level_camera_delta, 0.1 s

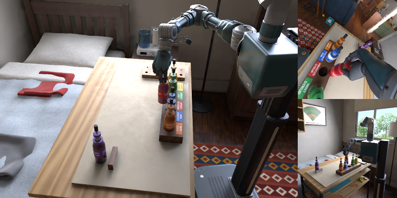R 85 701 1023, 1 100 7, -26 8 -96, 14, tips 16 33 123, 24 62 125, 6 63 125, -11 42 56, -22 42 51. Base. Camera 934, 1 63 78, 100 -2 0

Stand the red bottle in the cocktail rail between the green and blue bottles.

R521498501500490500486t502521492i498489497m499489496r500500500l500500500 B500500500
